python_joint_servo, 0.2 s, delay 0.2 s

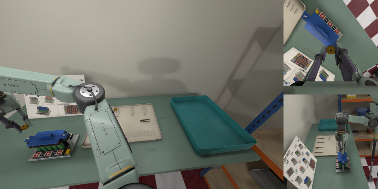R joints -18 107 -80 69 -77 105 -132, 576 483 197, -1 -1 -100, -67 74 0, 24. Torso joints 614. Base. Camera 243 -10 560, 81 -10 -58, -12 -99 0
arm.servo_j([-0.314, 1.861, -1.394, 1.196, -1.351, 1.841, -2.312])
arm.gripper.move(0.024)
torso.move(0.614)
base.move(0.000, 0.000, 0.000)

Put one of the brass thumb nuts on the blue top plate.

arm.servo_j([-0.359, 1.790, -1.444, 1.205, -1.408, 1.764, -2.384])
arm.gripper.move(0.000)
